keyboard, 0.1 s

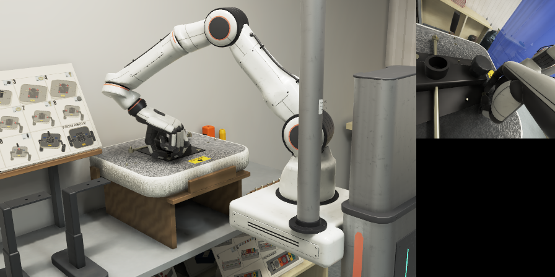R -142 497 1522, 5 100 0, 100 -5 1, 0, tips 24 50 155, 26 82 157, 9 62 96, -14 58 85, -30 57 78. Base. Camera 748, -1 27 96, 100 3 0

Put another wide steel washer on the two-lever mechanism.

> z4 thumb 0 -2 0 index 0 1 0
